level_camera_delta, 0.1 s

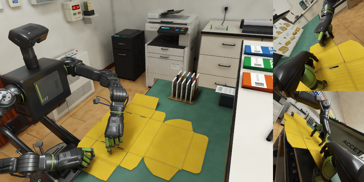R -238 667 527, 43 88 20, 81 -47 35, 30, tips 16 16 107, 16 78 108, 6 43 74, -10 40 66, -21 39 60. L -135 644 609, 0 100 -1, 19 1 98, 47, tips 15 -4 124, 15 -89 125, 6 -44 74, -10 -41 66, -21 -39 60. Base. Camera 1460, -2 52 85, 100 5 0

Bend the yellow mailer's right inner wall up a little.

R501497499500501499501t500500500i500500500m500500500r500500500l500500500 L501509501501500500501t500500500i499497500m500500500r500500500l500500500 B500500500
